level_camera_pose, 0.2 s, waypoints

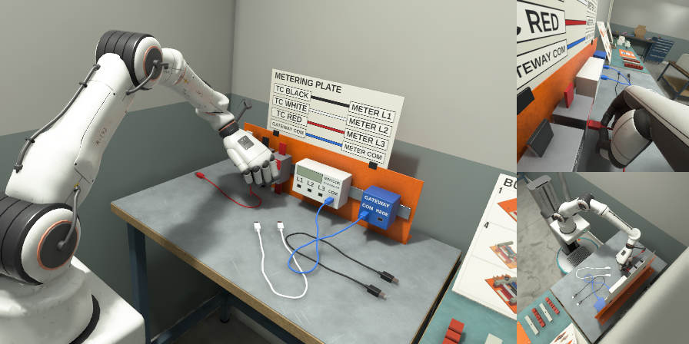R 65 526 1065, 30 92 26, 65 1 -76, 0, tips 22 55 154, 26 76 157, 9 61 100, -14 57 89, -30 57 80. Base. Camera 596, 3 42 91, 100 -8 0
R516632516530592526565501424000t500500500i500500500m500500500r500500500l500500500 B500500500

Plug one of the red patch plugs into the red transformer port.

R517631518530592526565501424000t504511495i502488494m500500495r500501496l500501497
